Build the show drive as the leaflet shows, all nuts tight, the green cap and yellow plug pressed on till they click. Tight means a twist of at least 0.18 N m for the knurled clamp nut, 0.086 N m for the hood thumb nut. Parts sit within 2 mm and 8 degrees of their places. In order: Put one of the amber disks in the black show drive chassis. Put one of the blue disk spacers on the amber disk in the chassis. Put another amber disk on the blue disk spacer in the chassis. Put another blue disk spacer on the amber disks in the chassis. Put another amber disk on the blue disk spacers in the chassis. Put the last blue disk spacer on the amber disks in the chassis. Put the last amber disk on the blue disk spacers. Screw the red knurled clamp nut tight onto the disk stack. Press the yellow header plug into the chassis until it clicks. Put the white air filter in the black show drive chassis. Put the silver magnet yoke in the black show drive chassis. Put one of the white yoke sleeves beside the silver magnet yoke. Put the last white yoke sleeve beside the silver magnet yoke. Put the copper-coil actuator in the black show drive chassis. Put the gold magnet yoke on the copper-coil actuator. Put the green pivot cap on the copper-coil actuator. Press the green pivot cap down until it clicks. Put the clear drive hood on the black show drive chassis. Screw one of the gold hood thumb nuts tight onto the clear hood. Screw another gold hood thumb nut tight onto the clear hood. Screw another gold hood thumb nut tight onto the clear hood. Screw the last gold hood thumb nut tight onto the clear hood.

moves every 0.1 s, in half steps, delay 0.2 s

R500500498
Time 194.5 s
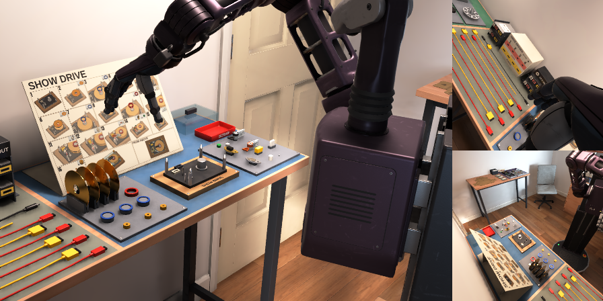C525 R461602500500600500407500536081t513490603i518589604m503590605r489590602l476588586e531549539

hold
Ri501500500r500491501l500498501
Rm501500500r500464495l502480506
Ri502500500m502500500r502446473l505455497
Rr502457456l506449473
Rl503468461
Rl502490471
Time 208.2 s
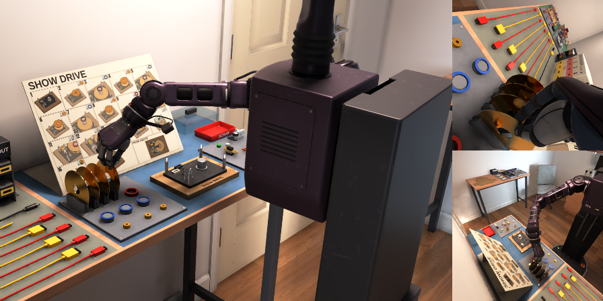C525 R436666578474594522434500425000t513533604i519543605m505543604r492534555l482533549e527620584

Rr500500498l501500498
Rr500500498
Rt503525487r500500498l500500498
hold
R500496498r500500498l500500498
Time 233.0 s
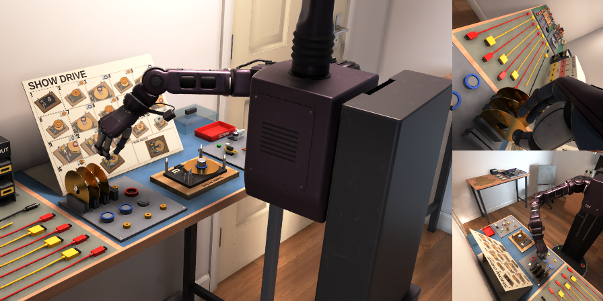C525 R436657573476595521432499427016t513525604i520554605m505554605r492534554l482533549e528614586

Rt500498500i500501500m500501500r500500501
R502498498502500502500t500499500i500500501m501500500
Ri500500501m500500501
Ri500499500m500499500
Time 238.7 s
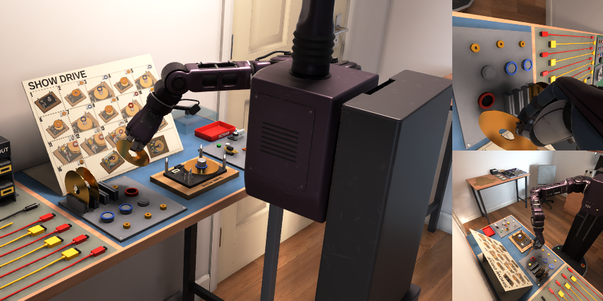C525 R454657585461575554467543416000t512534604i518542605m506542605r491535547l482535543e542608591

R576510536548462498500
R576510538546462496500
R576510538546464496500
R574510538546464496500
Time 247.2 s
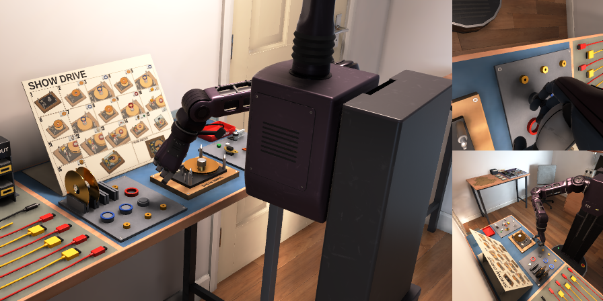C525 R470673581481580557459546421026t513512591i513566591m505536562r492533555l482533550e549616590

R426502450442560504500
R428504452444558504500
R442512462454548502500
R460522472468534502500
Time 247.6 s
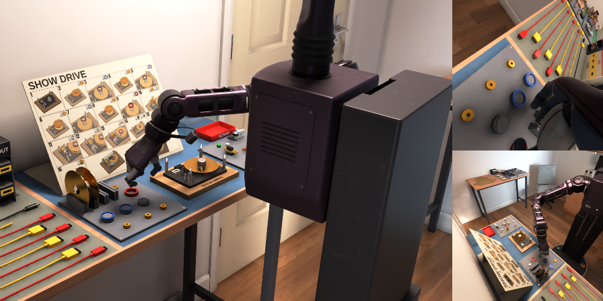C525 R454674569499598520424512436027t513512590i513567591m505537562r492534556l482533550e535623585

R480520484484518502500
hold
hold
hold
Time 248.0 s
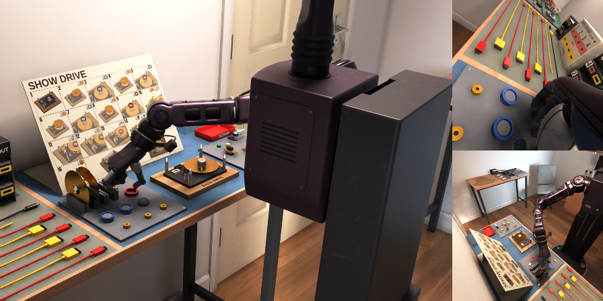C525 R447678564500600500412500452027t513512590i513567591m505537562r492534556l482533550e532627582

hold
hold
R504518492e502502500
R508536488
R508540488
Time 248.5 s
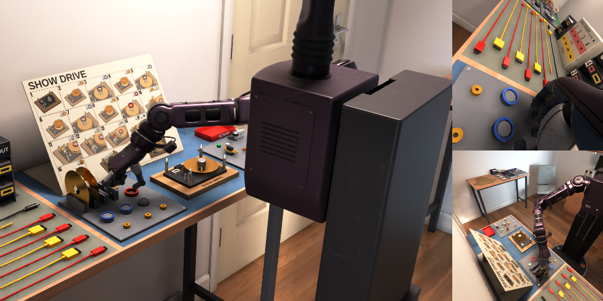C525 R446678564500600500412500453027t513512590i513567591m505537562r492534556l482533550e532628582

R504534490
R502528494
R500524496
R500514498
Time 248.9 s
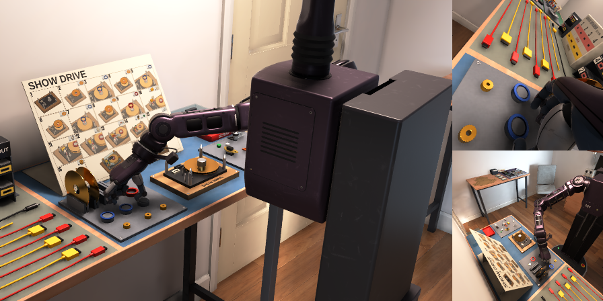C525 R448685562500600500412500453027t513512590i513567591m505537562r492534556l482533550e532630581

R500504498
hold
hold
hold
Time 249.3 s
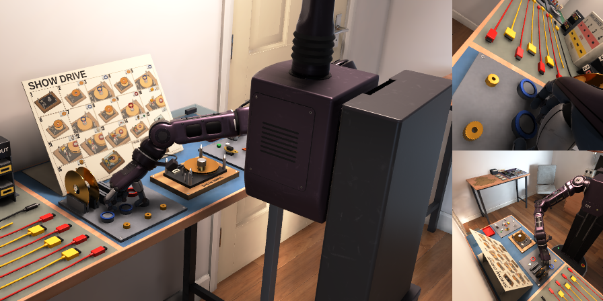C525 R448688562500600500412500453027t513512590i513567591m505537562r492534556l482533550e532631580

Rt500504500i500495500
hold
Ri501495500
Rt501503500i501495500
Ri501495500
Ri500495500
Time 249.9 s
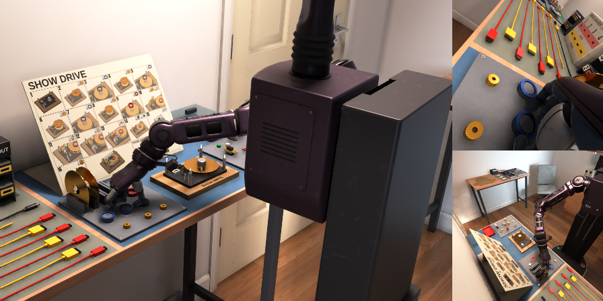C525 R448688562500600500412500453022t513515590i514562591m505537562r492534556l482533550e532631580

Rt500502500i500498500
Rt499500500r500500499l500500499
Rt500501500i501498499m500500498r500500498l500500498
Rt500503499i500496499m500500497r500500497
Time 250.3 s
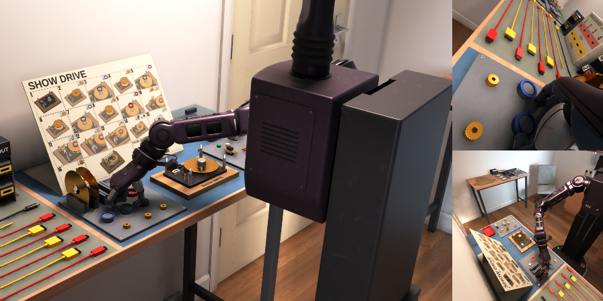C525 R448688562500600500412500453018t514517591i514558592m505537562r492534556l482533550e532631580

Ri500496499l501500498
Rm500500497r500500498l501500498
Rr500500498
Rm500500498r500501498l500500498
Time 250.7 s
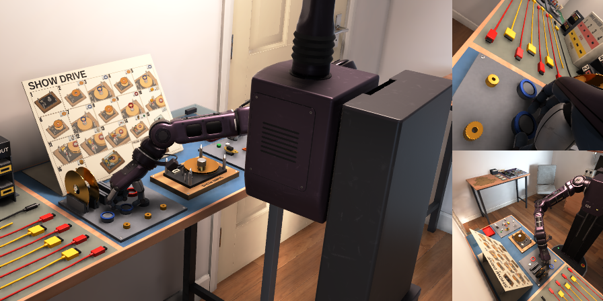C525 R448688562500600500412500453017t514518591i514558592m505537559r492534553l482533548e532631580

R500498498
R500490498
R500484498
R500482498t500501499l500501500
R500486496
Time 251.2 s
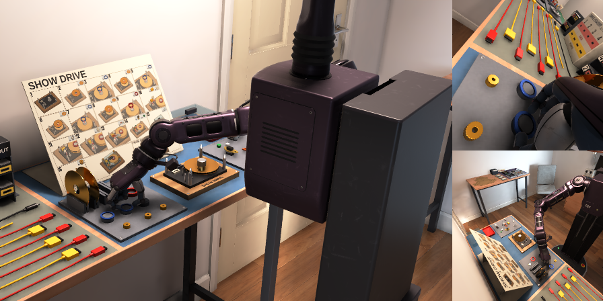C525 R448687562500600500412500453017t514518591i514559592m505537557r492534551l482533546e532631580

hold
R500496498
hold
hold
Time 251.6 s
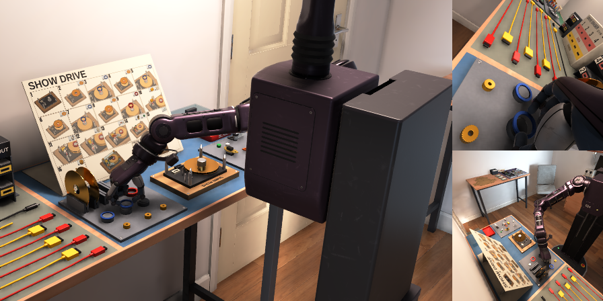C525 R448685562500600500412500453017t514518591i514558592m505537557r492535551l482534546e532630580

R500482498
R502462500
R510444512
R524440528498502498500
R542458552
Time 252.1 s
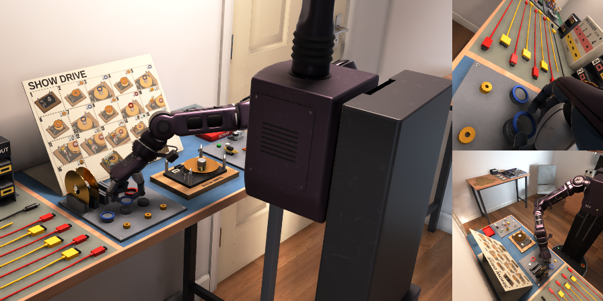C525 R448680562500600500412500453017t514518591i514558592m505537557r492535551l482534546e534627582

R558482572496504498500
R568498584496504498500
R568500584496504498500
R566500582496504498500e554482512
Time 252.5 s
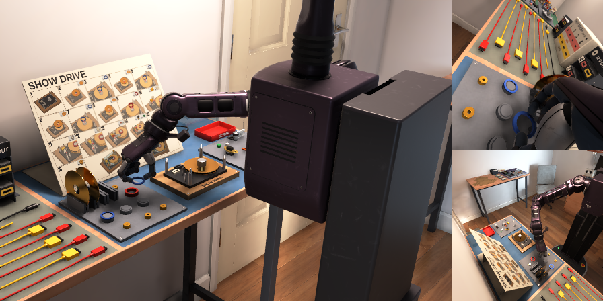C525 R455673572500600498411500454017t514518591i514558592m505537557r492535551l482534546e541624586

R566498582496504498500e548482510
R568500584496504498500e544484508
R566500584496504498500e536488504
R566500584496504498500e528488504
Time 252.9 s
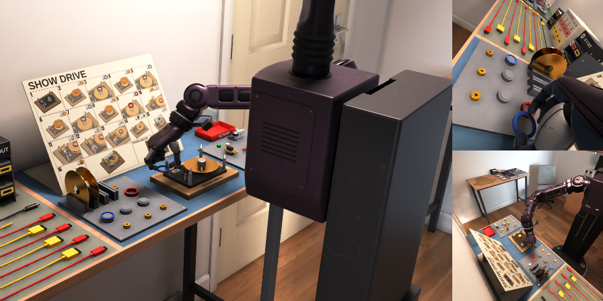C525 R471673591502600495410499457017t514518591i514558592m505537557r492535551l482534546e554620589

R566498582
R562498578498504498500
R554502568498504498500
R536516544
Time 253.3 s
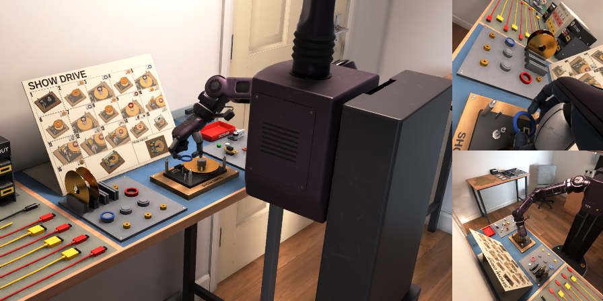C525 R484673609502600492409499459017t514518591i514558592m505537557r492535551l482534546e559618590

R518530520
R504524504
hold
R500500498500500500500
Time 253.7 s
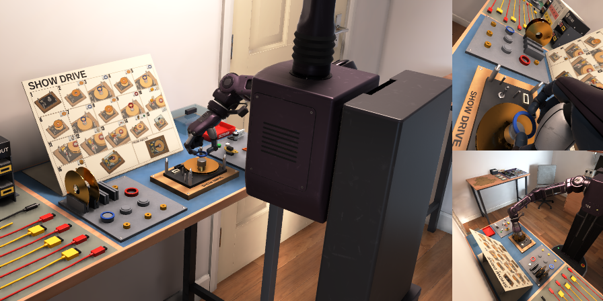C525 R491677617502600491408499461017t514518591i514558592m505537557r492535551l482534546e557620589

Rt499501499
hold
hold
R500504498
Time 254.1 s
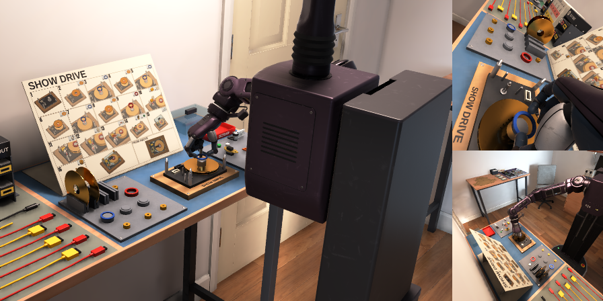C525 R491678617502600491408499460017t514518591i514558592m505537557r492535551l482534546e557620589

R500510498
R500512498502500500500
R500510496
hold
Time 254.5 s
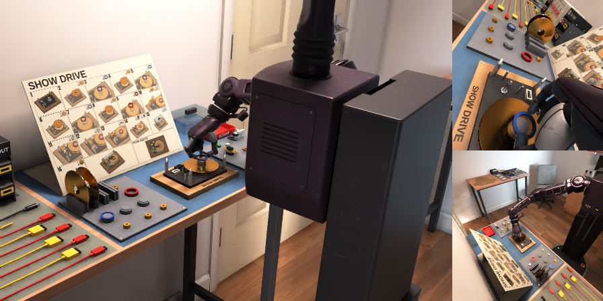C525 R491679617503600491408499460017t513518591i514558592m505537557r492535551l482534546e556621589

hold
hold
hold
R500504498
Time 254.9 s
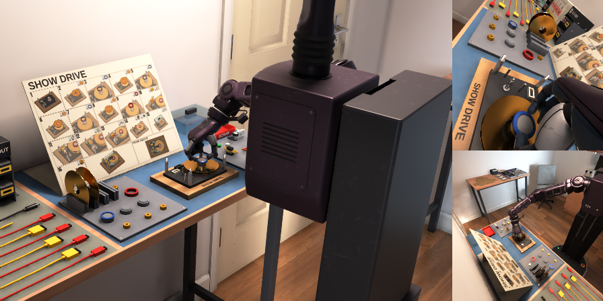C525 R491680617502600491408499460017t513518591i514558592m505537557r492535551l482534546e557621589

R500508498
R500512498
R500510498
hold
hold
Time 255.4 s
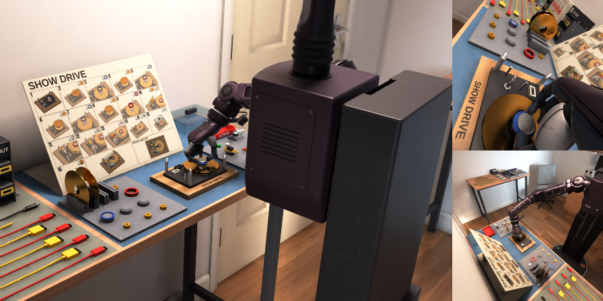C525 R491682617502600491408499460017t513518591i514558592m505537557r492535551l482534546e556622588

R500500498
hold
hold
Rt500501500i501498499
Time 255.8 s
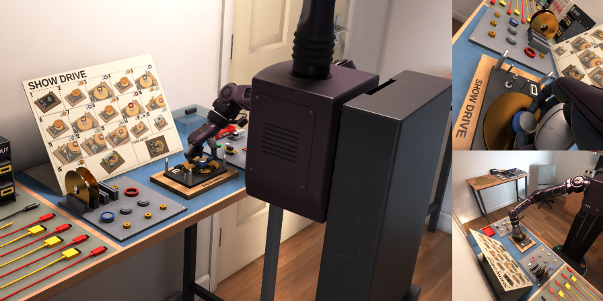C525 R491683617502600491408499460017t513518591i514558592m505537557r492535551l482534546e555622588

Rt501500500i500501500
Rt500498500i500502500
Rt499495500i499505500
Rt499496500i499506500m500500502r500500502l500500501
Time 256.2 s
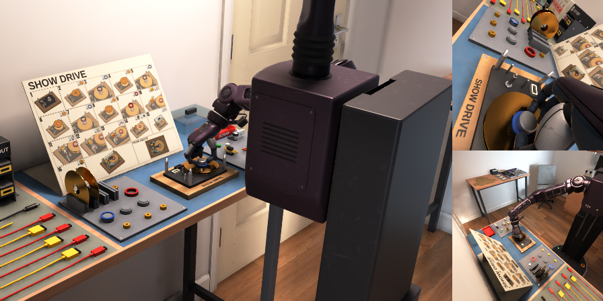C525 R491683617502600491408499460017t514518591i514558592m505537557r492535551l482534546e555622588

Rt500498500m500500503r500499502
Rm500500504r500499504l500500501
Rm500500503r500499502l500500501
Rm500500502r500500502l500500501
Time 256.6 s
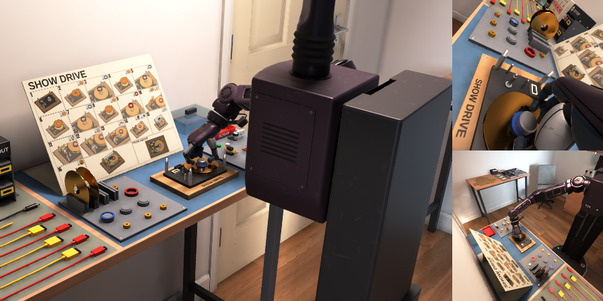C525 R491683617502600491408499460024t513514591i513564592m505536559r492534552l482534547e555622588

Rl501499503
Rm500500501
Rr500500501
hold
R500496496
R500484496
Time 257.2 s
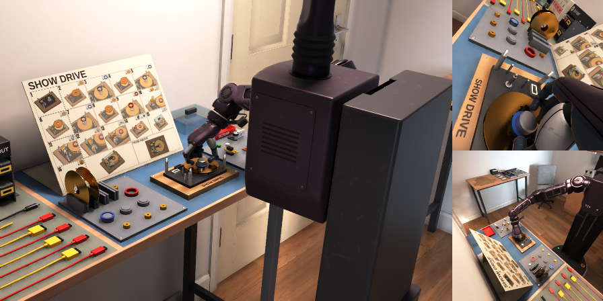C525 R491683617502600491408499460024t514514591i513565592m505536562r492534556l482533550e555622588

R500472498
R500462498
R500462498
R500474498
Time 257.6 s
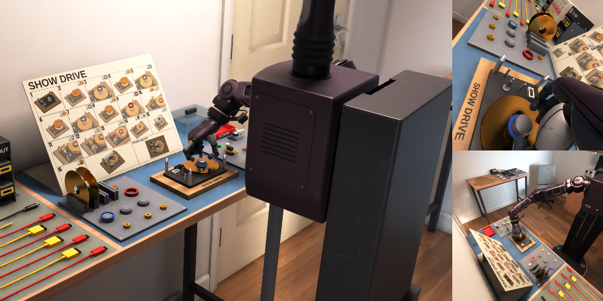C525 R491680617503600492408499460024t514514591i513565592m505536562r492534556l482533550e557621589

hold
R500498496
hold
hold
Rt500500501i500501502
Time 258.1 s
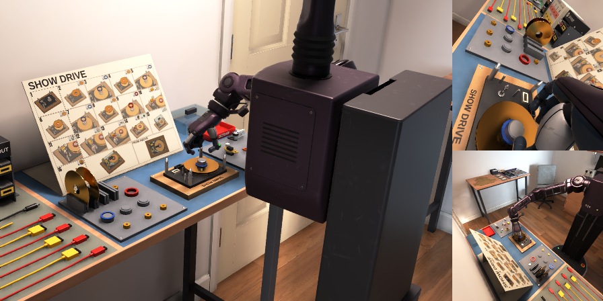C525 R491675617502600491408499460024t514514591i513565592m505536562r492534556l482533550e558619589

Rt500497507i500506508m500501510
Rt502488512i502515512m499510528
Rt502480511i504520509m499535539
Rt500481506i506516504m500547531
Ri505508501m501541514
Rt498494499i503503500m501524502
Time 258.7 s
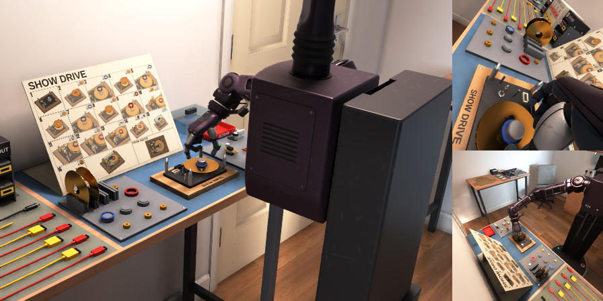C525 R491676617502600491408499460049t515502603i515580604m504546591r492534556l482533550e558619589

hold
hold
R488482488502498502500t499516501i500488501m500488500
R472468474504496504500
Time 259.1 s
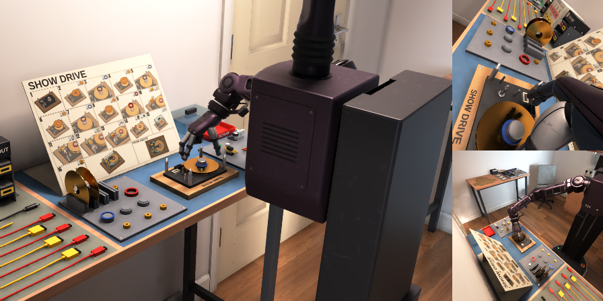C525 R491676617502600491408499460081t513489603i520589604m505589605r492534556l482533550e558619589

R448466454508490506500t500514500i500488500m500488500
R430472438512486508500t500511500i500489500m500488500e486492502
R420476430514484508500t500514500i500488500m500488500
R418476426514484510500t500515500i500488500m500488500
